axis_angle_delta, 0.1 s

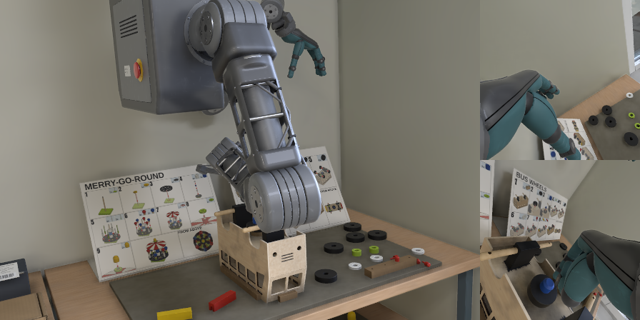R 212 28 220, 22 14 -97, 81 52 26, 0, tips 21 44 80, 17 48 125, 6 44 74, -10 40 66. L 495 190 552, 0 0 -100, -100 0 0, 96, tips 15 12 123, 21 -106 124, 4 -106 125, -13 -107 122. Base. Camera -365 -1076 589, 43 88 -19, 89 -45 -6

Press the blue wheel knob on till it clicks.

right position: 0.0 -0.2 -1.0; rotation: 0.96 -0.13 -0.26 5.7; thumb: 0.0 0.0 0.0; index: 0.0 0.1 0.0; middle: 0.0 -0.1 0.0; ring: 0.0 0.0 0.0
left position: 0.0 0.0 0.0
